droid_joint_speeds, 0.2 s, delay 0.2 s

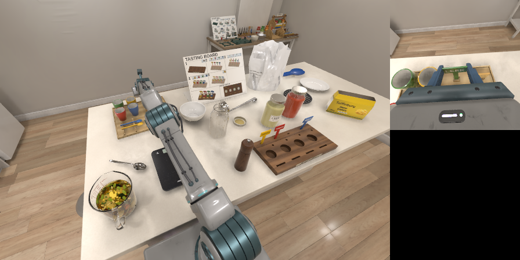R joints -9 69 -16 37 20 23 -5, 952 49 99, 80 1 -60, 1 -100 0, 55. Torso joints 537. Base. Head -24 44. Camera -1 117 642, 66 -29 -69, -41 -91 0

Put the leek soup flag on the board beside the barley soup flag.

[0.04, -0.30, 0.08, 0.31, 0.00, -0.02, -0.13, 0.59, 0.000, 0.000, 0.000, 0.00, 0.00, 0.00]
